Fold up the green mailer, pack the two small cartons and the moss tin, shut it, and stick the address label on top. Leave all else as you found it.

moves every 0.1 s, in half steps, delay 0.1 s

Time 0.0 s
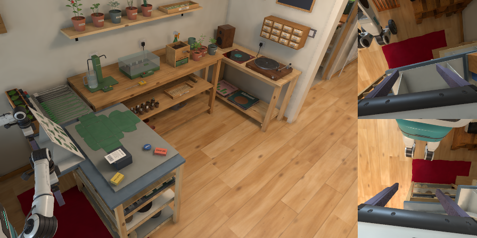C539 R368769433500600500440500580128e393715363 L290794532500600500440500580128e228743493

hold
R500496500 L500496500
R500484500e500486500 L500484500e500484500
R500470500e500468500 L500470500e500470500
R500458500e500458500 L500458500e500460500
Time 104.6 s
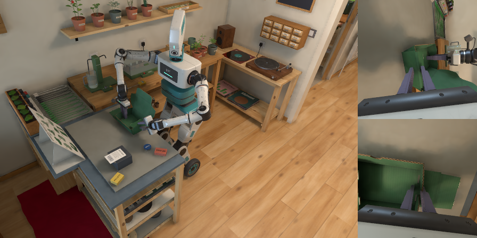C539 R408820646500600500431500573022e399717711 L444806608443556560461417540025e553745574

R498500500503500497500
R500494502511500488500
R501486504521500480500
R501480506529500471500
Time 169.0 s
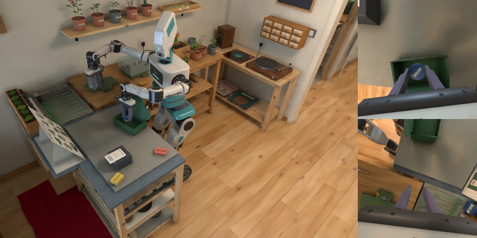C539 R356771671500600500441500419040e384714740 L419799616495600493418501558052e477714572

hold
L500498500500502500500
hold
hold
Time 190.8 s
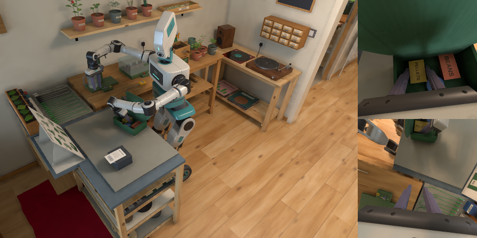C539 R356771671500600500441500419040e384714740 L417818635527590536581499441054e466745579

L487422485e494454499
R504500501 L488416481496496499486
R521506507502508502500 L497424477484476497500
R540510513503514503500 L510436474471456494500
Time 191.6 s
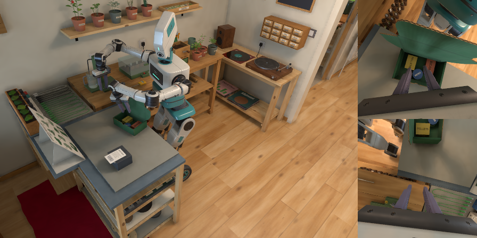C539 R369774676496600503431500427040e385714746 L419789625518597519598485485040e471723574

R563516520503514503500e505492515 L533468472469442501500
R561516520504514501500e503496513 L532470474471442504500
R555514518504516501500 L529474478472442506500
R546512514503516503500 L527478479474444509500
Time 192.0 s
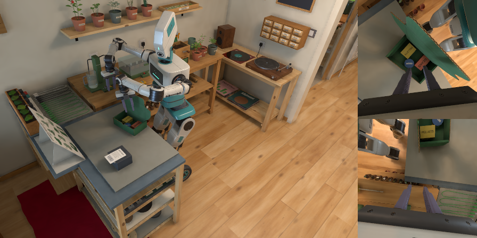C539 R382778680494600506424500435040e386713751 L426782619511599502594489532040e478712572

R527508508 L520484484480456508500
R509502504502502500500 L510492490487468505500
L503496495493482503500
hold
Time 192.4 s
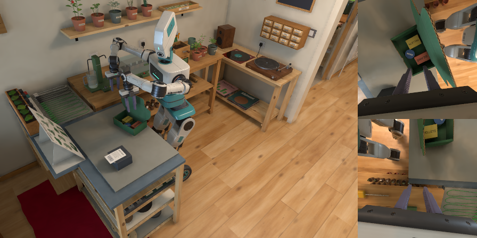C539 R387779682493599508420499440040e386713752 L430779616506599491580500560040e481705572

hold
hold
R500496500 L500496502e502488502
R500482500e500482500 L500482502e502476502
R500466500e500466500 L500466500e502464500
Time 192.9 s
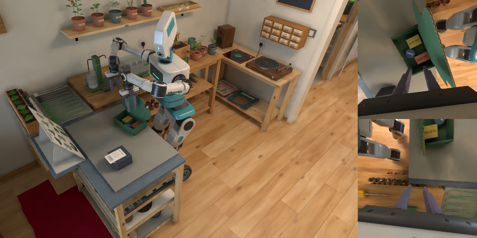C539 R387779682493599508420499440040e386713751 L430779616506599491580500560040e482703572

R500456498e500456500 L500458500e500458500
R500456500e500456500 L500458500e500458500
R500466500e500462500 L500464500e500462500
R500480500e500478500 L500480500e500478498
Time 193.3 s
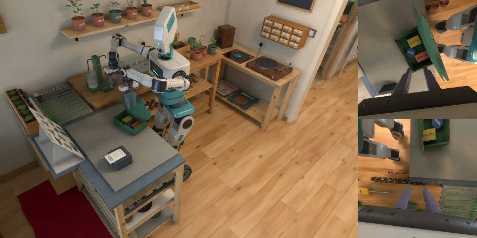C539 R387770682493599508420499440040e386704751 L430770616506599491580500560040e482695573

R498494500
hold
R500500500
hold
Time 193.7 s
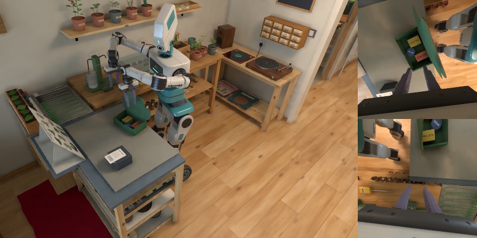C539 R387768682493599508420499440040e386701751 L430767616506599491580500560040e482692573

hold
B500500506
B500500519
L502500498 B500500536
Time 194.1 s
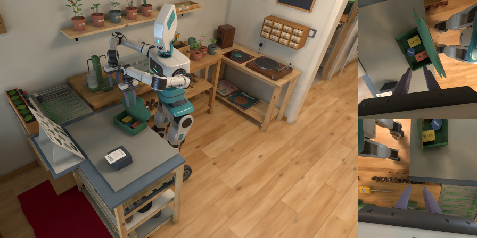C539 R387768681493599508420499439040e386701751 L430767616506599491580500561040e482692572

R501500496 B500500551
B500500559
L500500498 B500500561
B500500557
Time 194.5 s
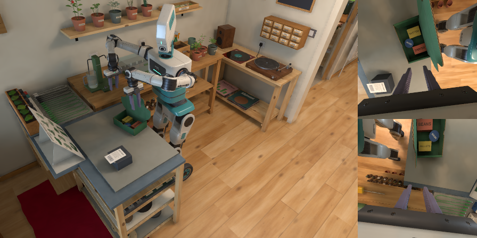C539 R390768665492599507430499429040e378701733 L442767606507599492570500571040e499692571

B500500547
B500500531
B500500513
R497500503 L497500503
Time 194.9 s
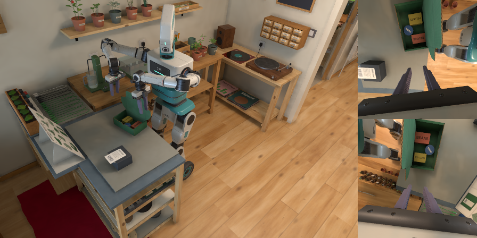C539 R395767649491599506441500419040e373701715 L455767599508599493559500581040e517692572

hold
hold
L500500498
hold
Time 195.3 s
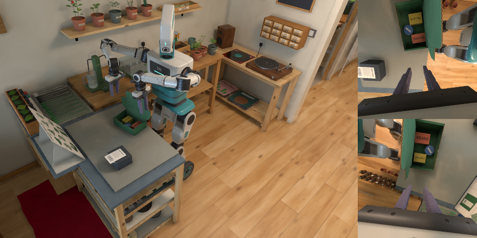C539 R394768649491599506441499419040e373701715 L455767599508599493559500581040e517692572

hold
R514502511500502500500 L507502522
R532504523500504500500 L517502545
R542506532500506498500 L524502559
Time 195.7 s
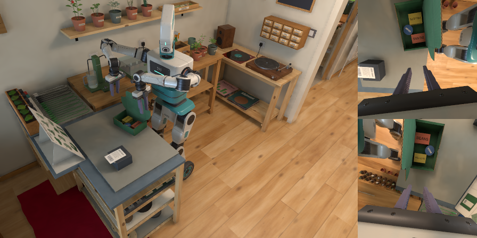C539 R395768650491599506441499419040e373701715 L455768601509599493559500581040e516692572

R544512532500506498500 L525506563
R534526524 L519520553502500500500
R518536512502502498500 L514534538
R507542506 L508544520502498498500
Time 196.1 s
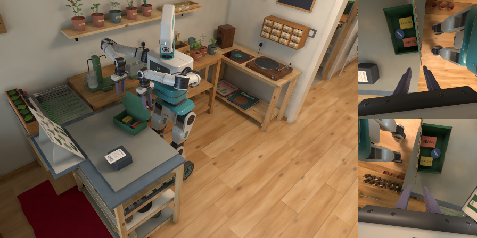C539 R404771656492599506438499422040e373702717 L460770613508599493559501581040e514691573

R502542500 L503548505
R500540500 L500546500e490516498
R500536500e498508498 L500540500
R500522500 L500524500
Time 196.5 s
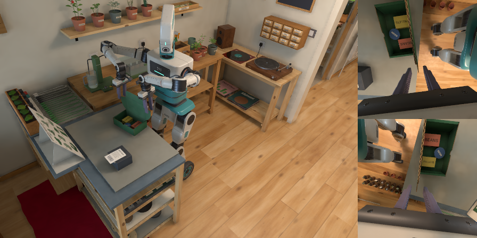C539 R405780657492599507437501422040e372706716 L461780616509599494558500581040e511694573

hold
hold
R500500500498500500460 L500500500500500500460
hold
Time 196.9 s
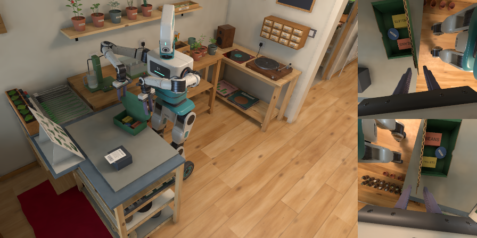C539 R405783657492599507437501422040e372707716 L461783616509599494558500581040e510696573

R500500500500500500500
hold
hold
hold
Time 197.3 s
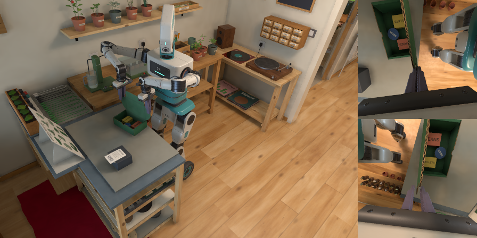C539 R405783657492599507437500422008e372707716 L461783616509599494558500581002e510696573

hold
hold
R497498495500484500500 L497500495500516500500
R492500490500468500500 L492500490500532500500
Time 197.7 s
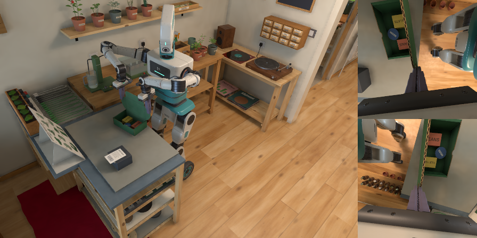C539 R405783656492599506442501419002e372707716 L461783615508599494562500578002e510696573

R493500486500458500500 L488500489500540500500
R491500484500452502500 L486500489500546500500
R494500482498446502500 L484500490500552500500
R494500480500442500500 L482500490500556500500
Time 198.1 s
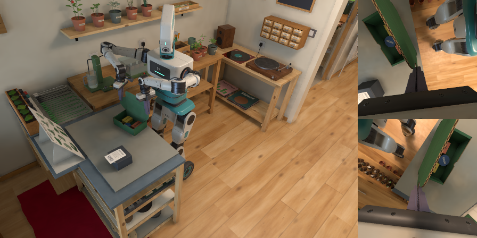C539 R403783653491599504469501405002e371708715 L458783613506599492582499557002e510697572

R497500477500438500500 L479500491500560500500
R499500475500434500500e502496492 L477500493500564500500e496502499
R500502471503432497500 L473502494504568499500
R501504467506430491500 L469504493511570496500
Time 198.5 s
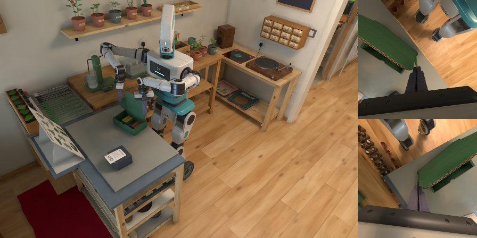C539 R403783648491600500517501401002e371708714 L454783611502600491599499513002e509699572

R502508462512428482500 L465508490520570492500
R503512460515426477500 L461514489529570490500
R505516460517426471500 L463518492532570493500
R504518464515434470500 L466518495534564495500
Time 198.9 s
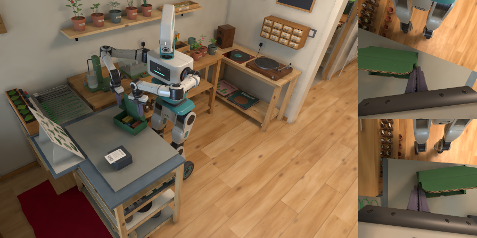C539 R403786639506599512572504431002e373712702 L445786609509599509589496454002e506710570

R500518473516462473500 L475518492530540492500
R494520482519488480500 L484520488525514487500
R491520486520498484500 L488520487521502486500
R490520488519500486500 L490522488521500486500
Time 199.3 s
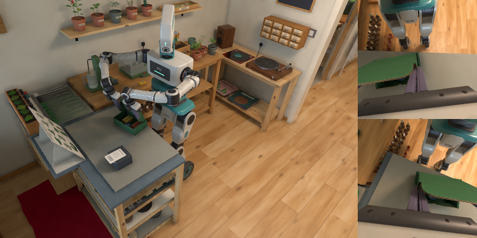C539 R403789635520594527583499444002e375717692 L441789607519594527579501439002e502717572

R490520488519500486500 L492520488519500486500
R492520490517500487500 L492520490518500485500
R493518492517500487500 L493520492517500487500
R493518492515500489500 L495518493515500489500
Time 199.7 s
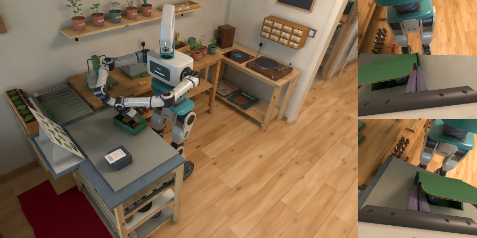C539 R401793633530586541583498444002e381723680 L440793605530586541579502439002e495724576

R495516493512500490500 L495516493513500488500
R497512495510500492500 L497514495510500492500
R498508498505500497500 L498508498507500495500
hold
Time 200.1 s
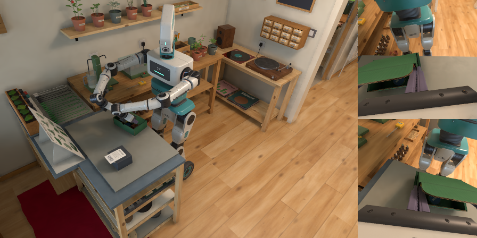C539 R400796632537579550583497444002e388728671 L439796604536579550579502439002e488730581

hold
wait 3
R498500498
R497498497500500500500
hold
